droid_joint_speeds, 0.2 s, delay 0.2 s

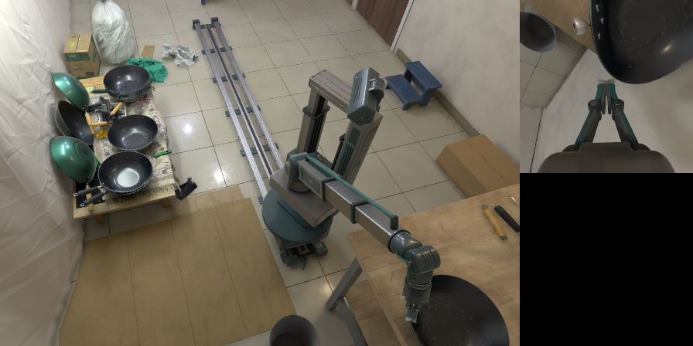R joints -66 122 207 193 1 -99 46, 375 749 696, 14 37 -92, -37 88 30, 1. Torso joints 214. Base. Camera 997 644 1827, -43 -43 -79, -75 66 5

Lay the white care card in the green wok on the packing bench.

[-0.28, -0.01, 0.031, 0.032, -0.04, -0.02, 0.22, 1.00, 0.000, 0.000, 0.000, 0.00]
